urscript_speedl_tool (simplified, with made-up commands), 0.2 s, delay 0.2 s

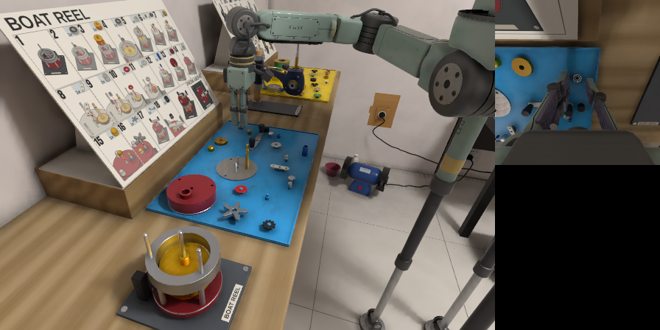R -13 345 777, 0 100 0, 31 0 95, 28. Camera 387, 1 55 84, 100 -1 0

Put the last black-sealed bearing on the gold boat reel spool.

speedl(in_tool([0.005, 0.001, 0.038, 0.00, 0.00, 0.00]), a=5)
rq_move(196)
